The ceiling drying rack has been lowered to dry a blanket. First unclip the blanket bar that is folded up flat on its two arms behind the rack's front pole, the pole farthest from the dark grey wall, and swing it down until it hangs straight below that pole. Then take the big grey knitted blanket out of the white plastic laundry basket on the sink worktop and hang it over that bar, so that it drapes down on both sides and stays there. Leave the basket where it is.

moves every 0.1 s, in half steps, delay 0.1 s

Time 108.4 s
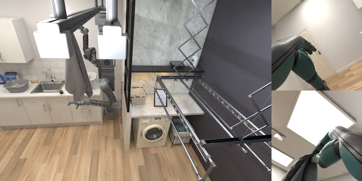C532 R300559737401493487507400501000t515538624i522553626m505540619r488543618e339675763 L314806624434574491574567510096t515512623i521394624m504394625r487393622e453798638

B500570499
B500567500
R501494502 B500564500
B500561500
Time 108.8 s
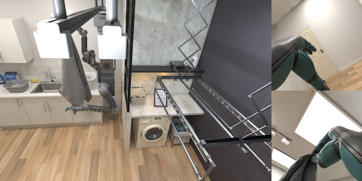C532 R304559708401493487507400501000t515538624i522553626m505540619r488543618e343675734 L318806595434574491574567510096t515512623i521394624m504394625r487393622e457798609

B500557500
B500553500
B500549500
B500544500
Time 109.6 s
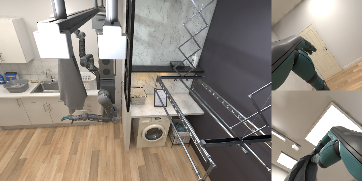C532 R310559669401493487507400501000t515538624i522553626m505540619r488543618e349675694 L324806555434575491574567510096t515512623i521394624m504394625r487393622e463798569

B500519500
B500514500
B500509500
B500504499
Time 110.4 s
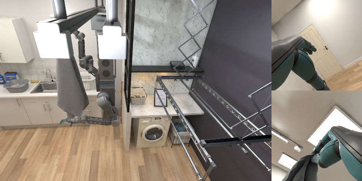C532 R311559659401493488507400500000t515538624i522553626m505540619r488543618e351675684 L325806546434574492574567509096t515512623i521394624m504394625r487393622e464798558

B499531469
B498537462
B497543457
B495549451
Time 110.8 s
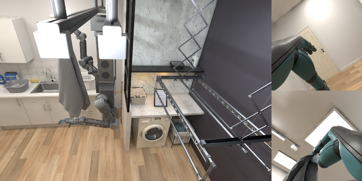C532 R316559658400493494507400500000t515538624i522553626m505540619r488543618e359675679 L322806544433575496574567504096t515512623i521394624m504394625r487393622e461798544

B493555446
B490560441
B487564438
B483567435
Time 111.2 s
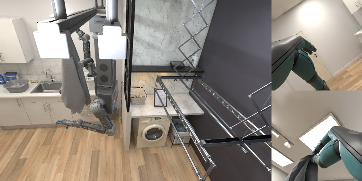C532 R328559654401493509507400499000t515538624i522553626m505540619r488543618e374675668 L317806540434575506574567493096t515512623i521394624m504394625r487393622e454798519

B479569432
R502494499499500502500 B475571430
B471571429
B467569428
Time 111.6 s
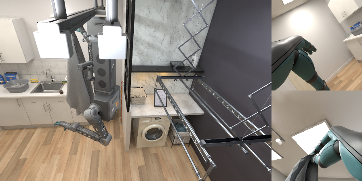C532 R347559645404493527506400498000t515538624i522552626m505540619r488543618e396675650 L315806535436575518572567480096t515512623i521394624m504394625r487393622e446798488

B464567429
R500494500t507544474 B462564430
B459560432
B458555434
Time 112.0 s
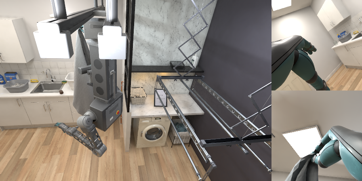C532 R371559631412493546506400497000t515538624i522552626m505540619r488543618e421675626 L317806530441575531566567466096t515512623i521394624m504394625r487393622e438798458

B459550437
B460545441
B461539446
B463534451
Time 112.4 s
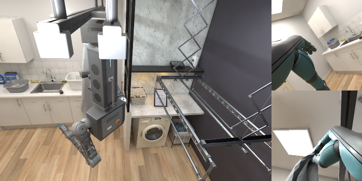C532 R399559614423493563505400496000t515537624i522552626m505540619r488543618e444675602 L325806526448575542558567453096t515512623i521394624m504394625r487393622e430798434

B467528457
B471523462
B476518469
B481514475
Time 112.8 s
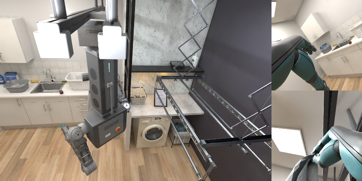C532 R417559601432493573505400495000t515537624i522552626m505540619r488543618e460675584 L333806523454575548551567446096t515512623i521394624m504394625r487393622e425798419

B486509482
B492505489
B497502496
B499501496
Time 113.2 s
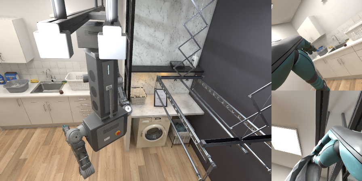C532 R425559596436493576504400495000t515537624i522552626m505540619r488543618e468675576 L337806522457575551548567443096t515512623i521394624m504394625r487393622e423798413

B498501491
B496502484
B495503478
B493505471
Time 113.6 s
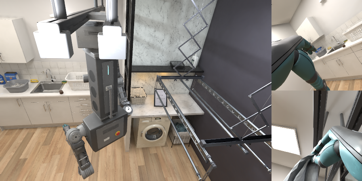C532 R428559595438493578504400495000t515537624i522552626m505540619r488543618e470675575 L338806525458574552547567442096t515512623i521394624m504394625r487393622e422798413

B492505465
B489505459
B488506454
B486507448
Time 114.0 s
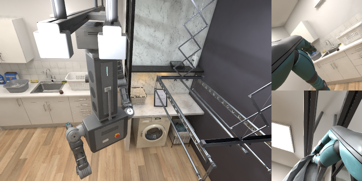C532 R441559594445493583504400494000t515537624i522552626m505540619r488543618e481675569 L345806532463574556541567438096t515512623i521394624m504394625r487393622e417798412

B484507443
B481507438
B479507434
B477507429
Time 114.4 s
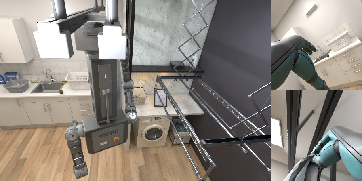C532 R459559589457493590503400494000t515537624i522552626m505540619r488543618e498675557 L356806540471575560532567433096t515512623i521394624m504394625r487393622e411798412

B474507425
B472505422
B470504419
B468502416
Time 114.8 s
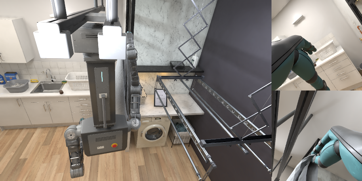C532 R491559572479493598502400493000t515537624i522552626m505540619r488543618e519675535 L379806549486575565516567427096t515512623i521394624m504394625r487393622e404798412

B466500414
B465499412
B464497410
B464493409
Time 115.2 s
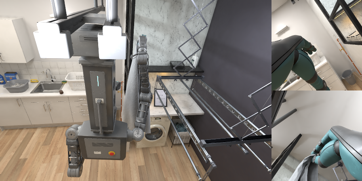C532 R522559547503493600500400493000t515537624i522552626m505540619r488543618e541675504 L408806552502575567498567425096t515512623i521394624m504394625r487393622e399798412

B464491409
B464489409
B465487410
B467485410
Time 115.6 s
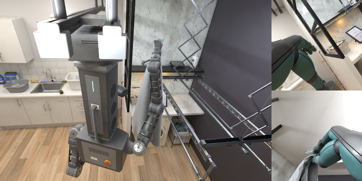C532 R551559512529493596498400493000t515537624i522552626m505540619r488543618e558675466 L442806546519575564478567429096t515512623i521394624m504394625r487393622e397798414

B469483411
B471482413
B473481416
R500494500502500501500 B476480418
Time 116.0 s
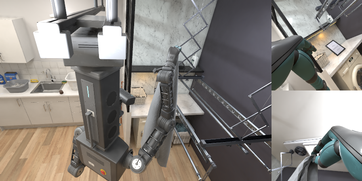C532 R574559472552493585496400494000t515537624i522552626m505540619r488543618e569675425 L477806532535575557461567436096t515512623i521394624m504394625r487393622e400798415

R500494500 B479480421
B482481424
B484482428
B486482432
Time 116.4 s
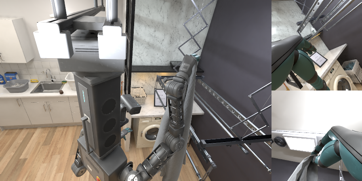C532 R588559433570493572496400495000t515537624i522552626m505540619r488543618e573675389 L507806514546575548448567447096t515512623i521394624m504394625r487393622e406798417

B488483437
B490485441
B492486446
B494487452
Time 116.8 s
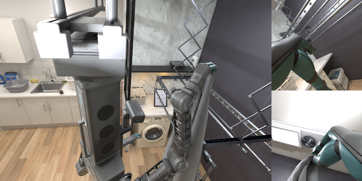C532 R595559401582493557495400496000t515537624i522551626m505540620r488543618e572675361 L530806495554575538439567457096t515512623i521394624m504394625r487393622e413798419

B495489458
B496491463
B497493469
B498494475
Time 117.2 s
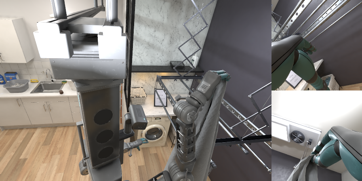C532 R597559380588493547494400496000t515537624i522551626m505540620r488543618e569675342 L544806481559575531434567465096t515512623i521394624m504394625r487393622e419798420

B499496482
B499497488
hold
R500494500501502498500
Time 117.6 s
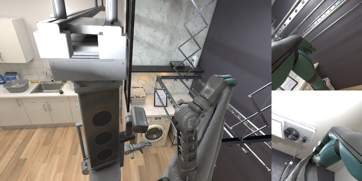C532 R597559370591493542494400497000t515537624i522551626m505540620r488543618e567675335 L551806475561575528432567469096t515512623i521394624m504394625r487393622e422798421

hold
R500492500501500498500
hold
hold
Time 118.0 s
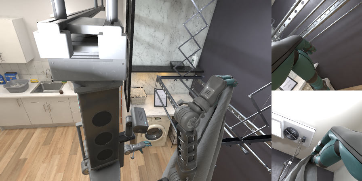C532 R597559370591493541494400497000t515537624i522551626m505540620r488543618e567675334 L551806475561574528432567469096t515512623i521394624m504394625r487393622e422798421

hold
hold
hold
B500499495
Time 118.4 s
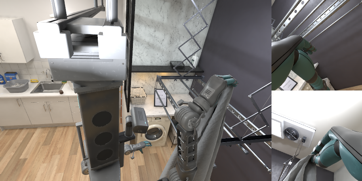C532 R597559370591493541494400497000t515537624i522551626m505540620r488543618e567675334 L551806475561574528432567469096t515512623i521394624m504394625r487393622e422798421

B500499487
B500500482
B500500486
hold
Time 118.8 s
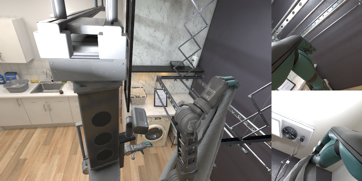C532 R597559367592493539494400497000t515537624i522551626m505540620r488543618e566675331 L553806472561574526432567471096t515512623i521394624m504394625r487393622e423798422

hold
hold
hold
hold
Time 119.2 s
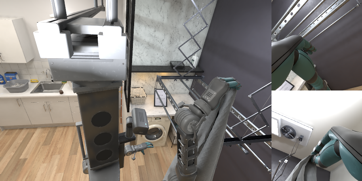C532 R597559365592493538494400497000t515537624i522551626m505540620r488543618e565675330 L555806471562574525431567472096t515512623i521394624m504394625r487393622e424798423

hold
hold
Lt500504499i500495498m500498499
Lt498512494i500487493m500491495r500495497
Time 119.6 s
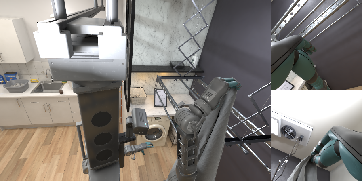C532 R597559365592493538494400497000t515537624i522551626m505540620r488543618e565675330 L555806471562574525431567472096t515512623i521394624m504394625r487393622e424798423

Lt501519489i500481488m500485491r500486492
Lt501518487i500482487m500484489r500483489
Lt502513489i500487488m500485488r500484488
Lt499506494i500493492
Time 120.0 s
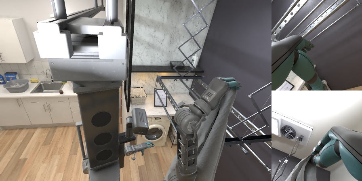C532 R597559365592493538494400497000t515537624i522551626m505540620r488543618e565675330 L555806471562574525431567472096t515530613i521377615m504379617r487381614e424798423

Lt497502497r500493494
Lt498501499
Lt501500499i500500499m500499499r500498498
hold
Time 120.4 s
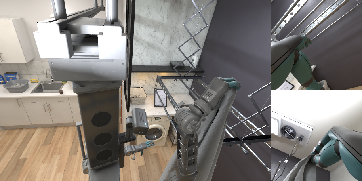C532 R597559365592493538494400497000t515537624i522551626m505540620r488543618e565675330 L555806471562574525431567472096t514536607i521370608m504370609r487369605e424798423

hold
R501508498 L507494496498500499500
R504530493500498500500 L514486492494500495500e509504502
R511558486501498502500 L523474487491500492500e516508506
